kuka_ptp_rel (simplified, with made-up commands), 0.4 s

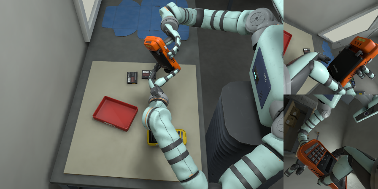R joints 57 47 -22 114 133 -45 -81, 456 -13 370, 54 81 -24, -65 58 48, 68, tips 12 0 105, 19 80 106, 4 81 105. L joints 53 44 -28 106 138 -58 89, 440 9 319, -55 -80 24, -66 59 46, 81, tips 13 10 103, 18 -89 104, 3 -90 105. Torso joints 242. Base. Camera 465 593 981, 7 -58 -81, -100 -7 -3

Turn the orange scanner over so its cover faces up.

R: GRIP(53.3)
L: PTP_REL {A1 0.79, A2 -0.36, A3 -1.10, A4 1.41, A5 -2.17, A6 2.12, A7 1.37}
